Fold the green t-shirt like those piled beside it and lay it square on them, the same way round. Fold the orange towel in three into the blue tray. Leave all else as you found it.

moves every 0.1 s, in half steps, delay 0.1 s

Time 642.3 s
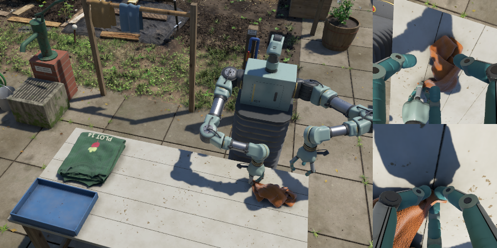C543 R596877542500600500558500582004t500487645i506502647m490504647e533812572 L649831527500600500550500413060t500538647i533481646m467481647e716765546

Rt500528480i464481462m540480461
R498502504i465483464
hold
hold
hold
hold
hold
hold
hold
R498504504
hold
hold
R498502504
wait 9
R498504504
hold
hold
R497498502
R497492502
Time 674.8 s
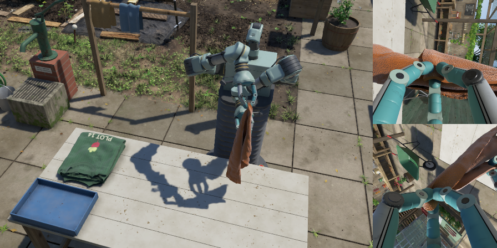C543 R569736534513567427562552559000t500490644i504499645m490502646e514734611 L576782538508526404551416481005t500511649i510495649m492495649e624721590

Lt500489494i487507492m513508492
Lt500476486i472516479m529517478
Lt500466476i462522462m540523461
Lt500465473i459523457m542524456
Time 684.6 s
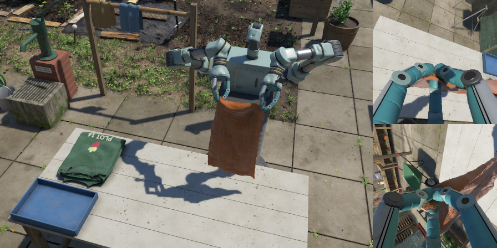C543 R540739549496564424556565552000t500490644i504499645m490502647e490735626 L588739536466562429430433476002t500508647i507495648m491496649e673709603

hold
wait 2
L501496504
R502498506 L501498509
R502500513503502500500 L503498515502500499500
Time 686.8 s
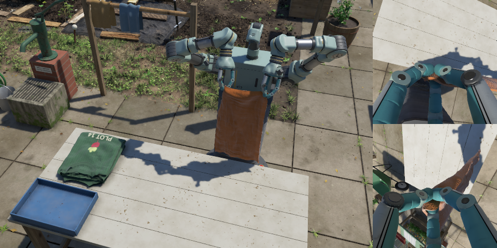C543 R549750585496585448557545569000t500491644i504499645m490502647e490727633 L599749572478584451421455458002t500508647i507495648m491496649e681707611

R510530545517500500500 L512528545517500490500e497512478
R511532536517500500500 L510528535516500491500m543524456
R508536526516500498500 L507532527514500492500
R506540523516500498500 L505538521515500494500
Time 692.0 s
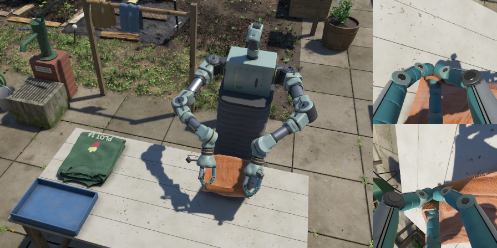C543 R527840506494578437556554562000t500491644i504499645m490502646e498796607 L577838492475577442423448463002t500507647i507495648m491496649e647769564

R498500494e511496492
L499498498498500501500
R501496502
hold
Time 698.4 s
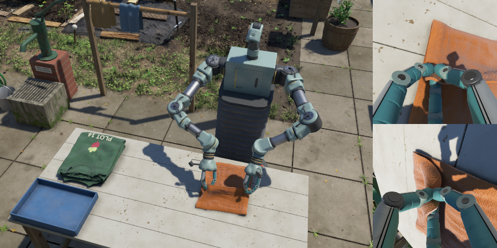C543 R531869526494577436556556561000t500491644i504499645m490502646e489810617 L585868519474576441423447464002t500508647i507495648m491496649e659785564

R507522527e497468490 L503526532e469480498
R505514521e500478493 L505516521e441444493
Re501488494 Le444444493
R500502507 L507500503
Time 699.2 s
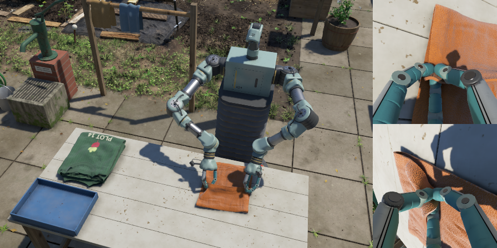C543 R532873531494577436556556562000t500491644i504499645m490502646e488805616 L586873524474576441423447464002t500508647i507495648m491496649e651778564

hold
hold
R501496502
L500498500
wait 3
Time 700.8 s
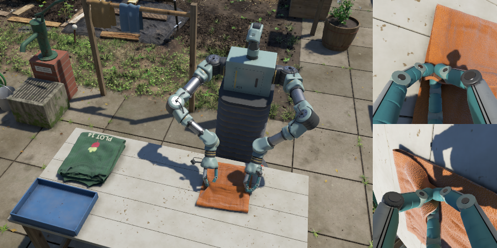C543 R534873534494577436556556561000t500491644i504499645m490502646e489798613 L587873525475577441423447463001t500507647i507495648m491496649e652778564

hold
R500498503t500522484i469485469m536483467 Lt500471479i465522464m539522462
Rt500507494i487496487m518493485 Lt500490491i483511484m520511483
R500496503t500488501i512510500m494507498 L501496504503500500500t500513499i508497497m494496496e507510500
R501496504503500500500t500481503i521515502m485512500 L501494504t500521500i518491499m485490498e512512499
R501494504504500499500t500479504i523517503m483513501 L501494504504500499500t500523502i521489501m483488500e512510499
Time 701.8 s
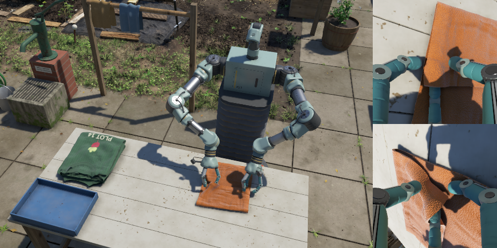C543 R534873534494579438556554563044t500470647i526515646m474515646e489796613 L587872525476579444423449462044t500531646i526485646m474485646e655780564

R499490506507500500500 L502490506508500497500
R499490506507500500500 L502490506508500497500e500498500
R500488507509500499500 L501490509508500497500e503502500
R500486510510498500500e504492495 L504488509509500496500e507500500
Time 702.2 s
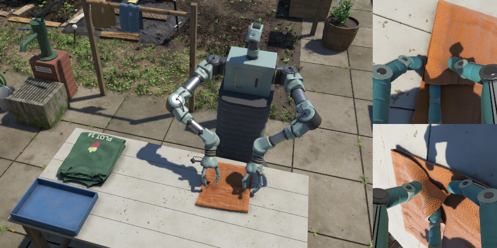C543 R534872535494581442556551565043t500471646i526515647m475515647e489795612 L587871526477582448422453460043t500529647i526485647m474485647e655778564

R500482514513498501500e504474492 L506484515511500495500e504494499
R499480523515494504500 L509478520514500495500
R499474530518492504500 L511472526515500494500
R499472537520490503500 L516470530517500493500
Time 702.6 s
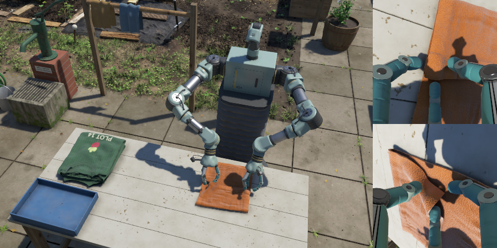C543 R534870537495585447555546569043t500471646i526515647m475515647e489791612 L588870528479586453420457457042t500529647i526485647m474485647e657777564

R499472540521488505500 L517472534517500493500
R502476540518486504500 L514474534517500493500
R504478537516486506500 L511480534515500494500
R507484534515484507500 L509484530514500492500
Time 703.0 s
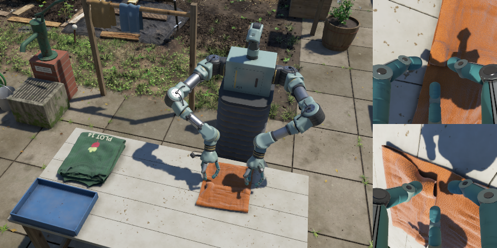C543 R534865544496590458548539579043t500471646i526515647m475515647e487783612 L591865533483591462419466453042t500529647i526485647m474485647e658770565

R508488531512482506500 L509490530513502494500
R508494529512480506500 L508492529513502494500
R506494530512478506500 L506494530511504495500
R508494529510476507500 L505494531511504495500e504508499
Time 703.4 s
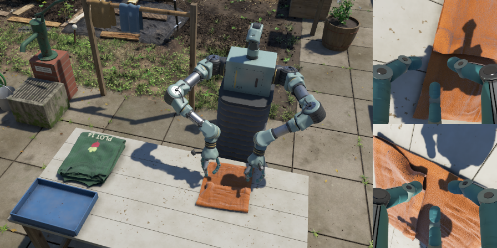C543 R535864549497593464539534586043t500471646i526515647m475515647e487780612 L593864538487594469417472451042t500529647i526485647m474485647e658768565

R508494531510472507500 L506496533510506493500e504510499
R509494530510470507500 L506496533511506495500
R508494531512468506500 L506496533511508495500
R508494531512466506500 L505494531511508495500
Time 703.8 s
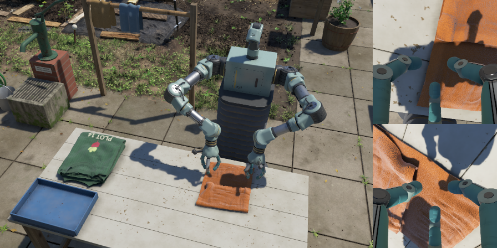C543 R536864553498595469525531592043t500471646i526515647m475515647e487778612 L593864543489596475415477452042t500529647i526485647m474485647e659769565

R506494530512464506500 L505494531510508493500
R506496530512462506500 L503496532510508493500
R506496530512462506500e507484495 L504496534510510493500
R509496530512460506500e509482496 L503496532511510495500
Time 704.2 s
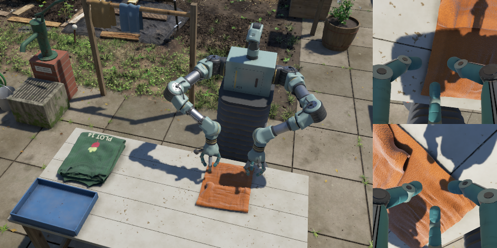C543 R537863558500597475505525597043t500471646i526515647m475515647e487775612 L594863548491598481412483455042t500529647i526485647m474485647e659767565

R508494529511460505500e509480496 L505494531511510495500
R508498529511460505500e509486496 L505498531509510496500
R507494527511462505500e505492497 L504494529508510494500
R507494527511462505500e510490493 L504494529508512494500
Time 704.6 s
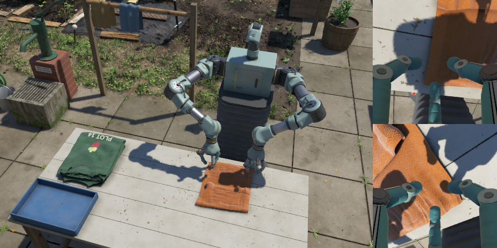C543 R539863563502598482482518597043t500471646i526515647m475515647e488772612 L595863553494599487409489459042t500529647i526485647m474485647e658767565

R507496527512464506500e511492492 L504496529508512494500
R506498525511464505500 L502498528509510496500
R507496524509464506500 L501498526508510497500
R506496523509466506500 L502496523508508497500
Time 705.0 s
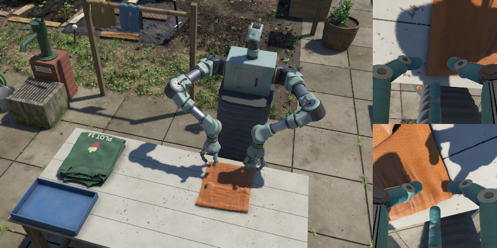C543 R540863567503599489461511591043t500471646i526515647m475515647e489770611 L596863557496600492406494465042t500529647i526485647m474485647e657765565

R506496523509468506500 L502496523507510495500
R506496518508470504500 L503496522505508497500
R506496518508472504500 L502496520505508497500
R504498517507476503500 L501498519505506497500
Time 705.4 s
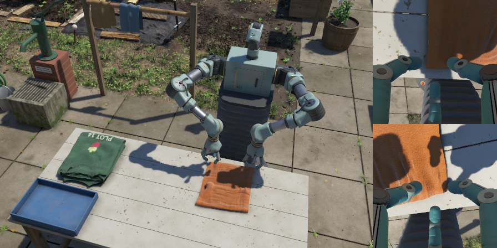C543 R541863570501600494444505583043t500471646i526515647m475515647e491768610 L596862561498600496405497470042t500529647i526485647m474485647e656765565

R503498515507480503500 L502498516505506497500
R504498512506482501500 L500498514503506498500
R503496510504484502500 L501498512
L501496509503504500500
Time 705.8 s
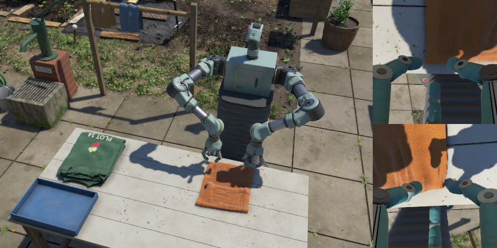C543 R541863573501600498434502575043t500471646i526515647m475515647e492767610 L596862564500600499404499473042t500529647i526485647m474485647e656765565

R502498506501494502500 L502496506
R501498504501496502500
hold
hold
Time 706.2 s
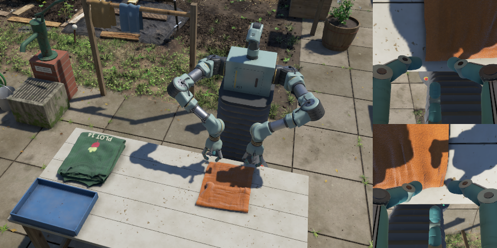C543 R542862573500600499430500571043t500471646i526515647m475515647e493767609 L596862564499600500403499475042t500529647i526485647m474485647e656765565

hold
L501498504
R502498506 L502498506 B501500500
R504498509 L503498510 B503500500
R505498514 L504498512 B506500500
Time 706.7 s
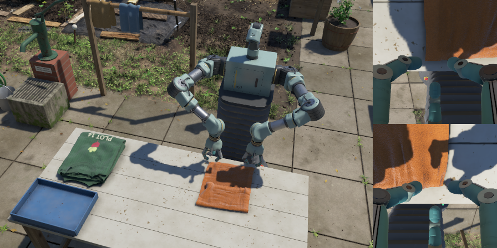C543 R542862574499600500430500571043t500471646i526515647m475515647e493767609 L597862565499600500403499475042t500529647i526485647m474485647e656765565

R504498517 L504498517 B508500500
R505498521 L505498521 B510500500
R507498527 L508498529 B511499500
R509498533 L509498533 B513499500
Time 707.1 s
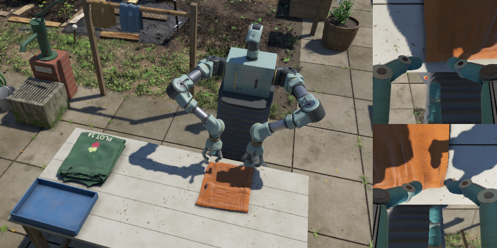C543 R541863573499600500430500571043t500471646i526515647m475515647e492767606 L596862564499600500403499475042t500529647i526485647m474485647e656765562

R509498537 L511498536 B514499500
R511496539 L511498539 B515500500
R513498540 L512498538 B516500500
R513496540 L512498541 B517500500
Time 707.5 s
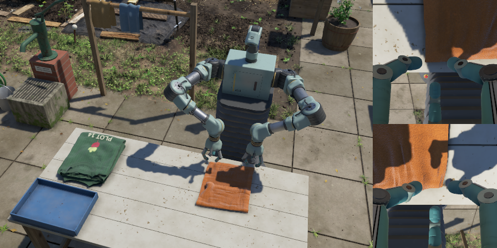C543 R541862573499600500430500571043t500471646i526515647m475515647e489766600 L596862564499600500403499475042t500529647i526485647m474485647e655764555

R512498541 L512498541 B517499500
R512498541 L512498541 B516499500
R510498542 L510496542 B516499500
R512498541 L512496541 B515500500
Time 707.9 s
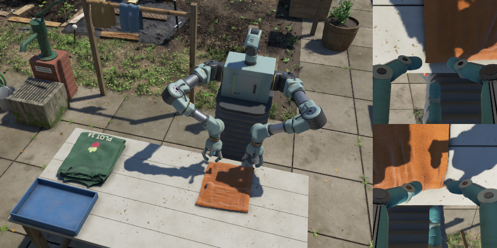C543 R541863573499600500430500571043t500471646i526515647m475515647e487766596 L596862564499600500403499475042t500529647i526485647m474485647e654765551

R511498536 L511498536 B514500500
R510498532 L510498532e496498501 B512500500
R508496529e500498500 L509498530 B511499500
R506496525e502498499 L506498525 B509500500
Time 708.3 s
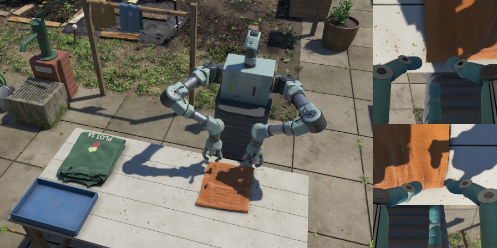C543 R542863573499600500430500571043t500471646i526515647m475515647e484766589 L596862564499600500403499475042t500529647i526485647m474485647e652764544

R504496519e502498499 L504498519 B507500500
R505498514e503500498 L503498515 B504500500
R505500511
hold
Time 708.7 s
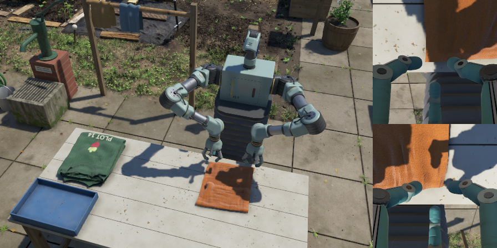C543 R541863573499600500430500571043t500471646i526515647m475515647e484766587 L596862564499600500403500475042t500529647i526485647m474485647e651764542

L501496504
hold
R500498500
hold
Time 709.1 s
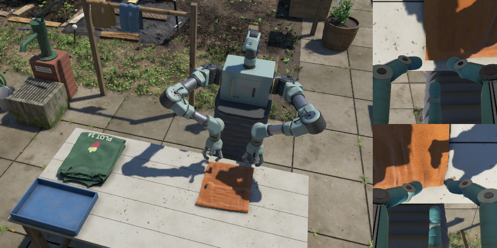C543 R542863574499600500430500571043t500471646i526515647m475515647e484766587 L597862565499600500403499475042t500529647i526485647m474485647e651764542

hold
hold
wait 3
Re500504503 L501496502e503502500
R501496502e498506504 Le505504504
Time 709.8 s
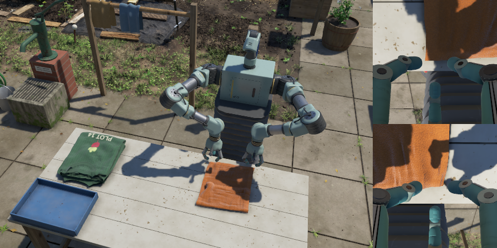C543 R542862573499600500430500571043t500471646i526515647m475515647e484766587 L596862565499600500403499475042t500529647i526485647m474485647e651764542

Re497508507 Le506506505
Re496508508 L500496503e507508507
Re495510511 Le509508509
R500496503e496512512 Le510510510
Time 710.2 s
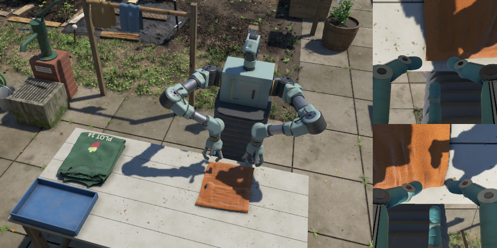C543 R542862573500600500430500571043t500471646i526515647m475515647e484767588 L597862565499600500403499475042t500529647i526485647m474485647e652765543

Re495514513 Le511512512
Re496514515 Le514512512
Re496516515 Le514514512
Re496516515 Le515516514
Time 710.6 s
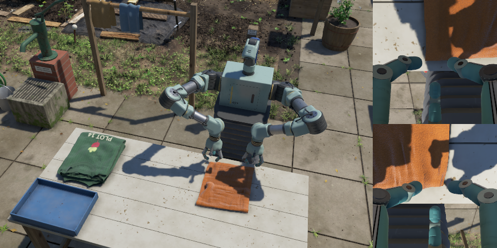C543 R542862573500600499430500571043t500471646i526515647m475515647e483768590 L596862565499600500403499475042t500529647i526485647m474485647e653767545

Re497518517 Le513516515
Re496520518 Le514518517
Re496520518 Le514518517
Re497520517 Le513518515
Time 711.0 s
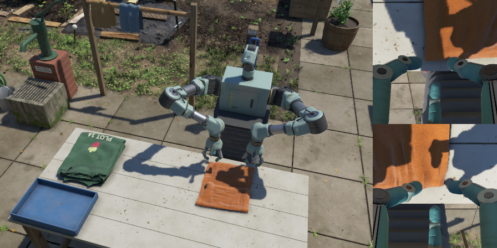C543 R542862573499600500430500571043t500471646i526515647m475515647e483771593 L596862565499600500403499475042t500529647i526485647m474485647e656769547

Re498518514 L501498502e512518514
Re499516513 Le509516513
R501500502e500516510 Le507514510
Re500512507 Le506512508
